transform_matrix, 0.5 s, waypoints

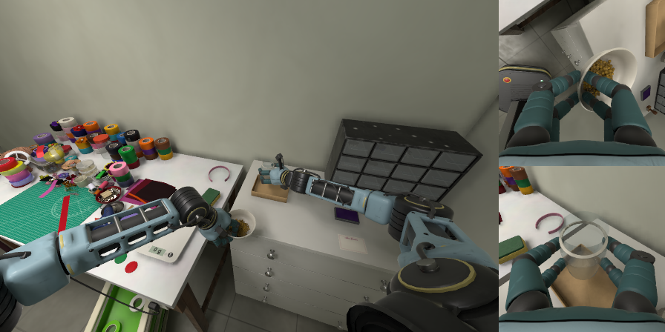R 652 -419 101, 90 0 -45, 1 -100 1, 51, tips 18 -31 130, 19 35 131, -19 36 131, -19 -31 131. L 457 -146 107, 10 -39 -91, 23 -89 40, 0, tips 18 8 130, 19 -7 130, -19 -7 131, -19 8 131. Camera 130 -44 642, 69 -37 -62, -48 -88 0
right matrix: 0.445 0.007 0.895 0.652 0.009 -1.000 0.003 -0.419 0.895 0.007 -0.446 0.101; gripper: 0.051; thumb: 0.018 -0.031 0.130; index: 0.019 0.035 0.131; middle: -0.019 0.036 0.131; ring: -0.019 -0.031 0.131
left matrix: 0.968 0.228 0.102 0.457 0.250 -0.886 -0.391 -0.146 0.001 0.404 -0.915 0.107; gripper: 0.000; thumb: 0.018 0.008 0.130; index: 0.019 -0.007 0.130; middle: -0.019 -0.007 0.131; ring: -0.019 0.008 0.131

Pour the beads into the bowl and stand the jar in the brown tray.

right matrix: 0.443 0.006 0.896 0.652 0.003 -1.000 0.006 -0.419 0.896 0.001 -0.443 0.091; gripper: 0.036; thumb: 0.018 -0.010 0.124; index: 0.019 -0.001 0.120; middle: -0.019 0.001 0.120; ring: -0.019 0.003 0.119
left matrix: 0.968 0.228 0.101 0.457 0.249 -0.885 -0.392 -0.146 0.000 0.405 -0.914 0.108; thumb: 0.019 -0.011 0.120; index: 0.017 0.021 0.112; middle: -0.021 0.021 0.113; ring: -0.021 -0.021 0.112
